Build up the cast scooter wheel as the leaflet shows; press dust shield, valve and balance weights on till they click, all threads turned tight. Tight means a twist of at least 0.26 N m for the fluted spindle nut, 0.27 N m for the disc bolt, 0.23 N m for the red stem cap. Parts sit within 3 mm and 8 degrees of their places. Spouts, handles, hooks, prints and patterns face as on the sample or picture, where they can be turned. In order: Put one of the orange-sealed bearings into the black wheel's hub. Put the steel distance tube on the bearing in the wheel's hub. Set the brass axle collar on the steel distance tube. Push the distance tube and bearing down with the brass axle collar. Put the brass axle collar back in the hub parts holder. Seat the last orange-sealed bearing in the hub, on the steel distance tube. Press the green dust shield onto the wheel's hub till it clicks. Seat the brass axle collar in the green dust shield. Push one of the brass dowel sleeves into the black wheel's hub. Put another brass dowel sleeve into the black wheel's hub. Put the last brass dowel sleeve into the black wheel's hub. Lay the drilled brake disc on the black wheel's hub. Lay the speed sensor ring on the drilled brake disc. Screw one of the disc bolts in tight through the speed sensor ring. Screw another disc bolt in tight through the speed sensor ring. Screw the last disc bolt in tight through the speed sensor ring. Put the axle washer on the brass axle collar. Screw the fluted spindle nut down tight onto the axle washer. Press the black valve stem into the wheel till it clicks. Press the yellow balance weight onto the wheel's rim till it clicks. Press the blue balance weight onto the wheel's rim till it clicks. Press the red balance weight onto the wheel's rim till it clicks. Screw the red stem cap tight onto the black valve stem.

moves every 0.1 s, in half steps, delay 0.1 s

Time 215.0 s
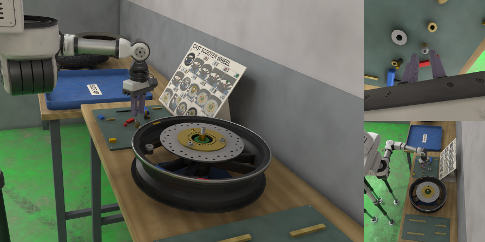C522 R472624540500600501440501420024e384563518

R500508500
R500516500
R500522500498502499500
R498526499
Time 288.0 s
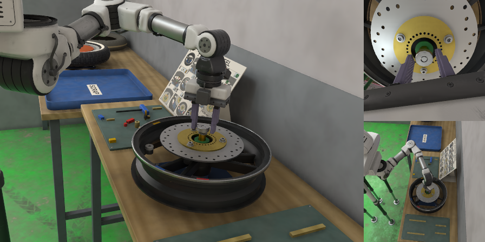C522 R524600463501600500598500480043e451534517

R500500500500436500460
R500500500500474500460
hold
R499500502500500500461
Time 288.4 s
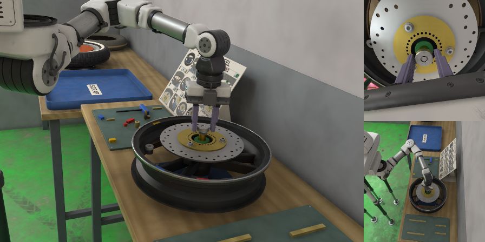C522 R524600463501600500600499509033e451532517

hold
hold
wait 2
R500500500500544500500
R500500500500590500500
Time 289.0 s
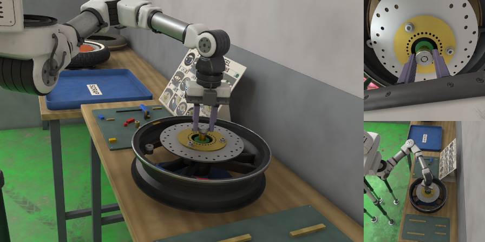C522 R524600463500600500600500496032e451532517

R500500500500606500500
R500500500500606500500
R500500500500606500500
R500498500500606500500
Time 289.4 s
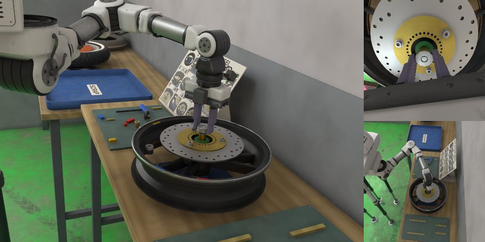C522 R524600463500600500567500426032e451537518

R500498500500606500500e502530507
R500498500500606500500
R500498500500606500500
R500498500500606500500
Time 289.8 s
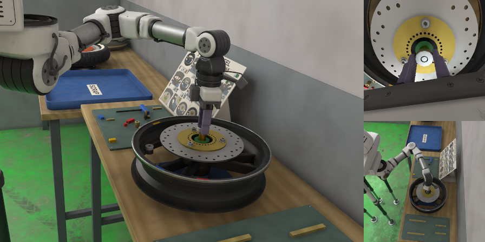C522 R524600463500600500493500400032e452543519

R500498500500608500500
R500498500500608500500
R500498500500606500500
R500498500500606500500
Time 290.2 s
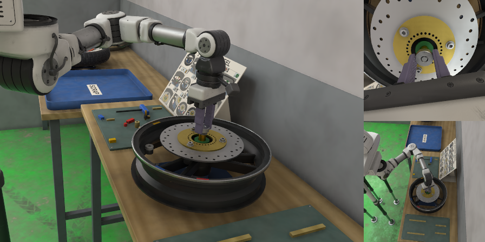C522 R524600463500600500423500436032e452547520

R500498500500606500500
R500498500500606500500
R500498500500606500500
R502498501500608500500
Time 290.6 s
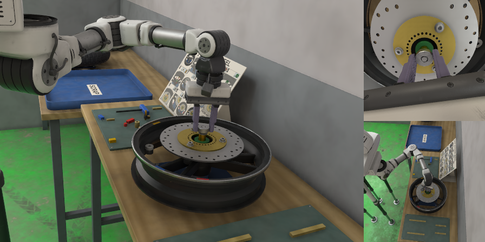C522 R524600463500600500401500510032e453550520

R502498501500608500500
R502498501500606500500
R502498501500606500500
R502498501500606500500
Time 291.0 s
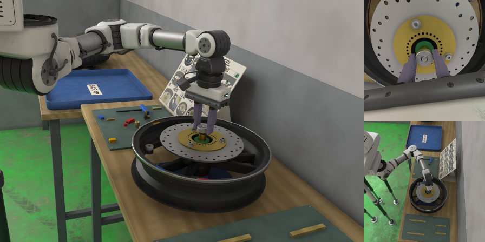C522 R524600463500600500439500579032e453552520

R502498501501606498500
R502498501501606498500
R502498501500606500500e502518501
R502498501500600500510
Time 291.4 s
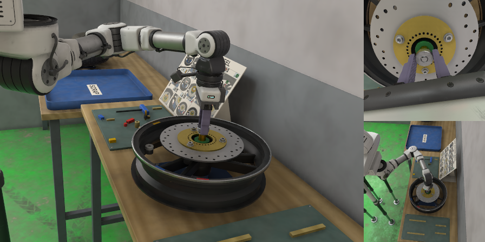C522 R524600463500600500514500599032e454555520

R502498501500564500500
R502498501500526500500
R502498501500502500500
R500500500500488500500
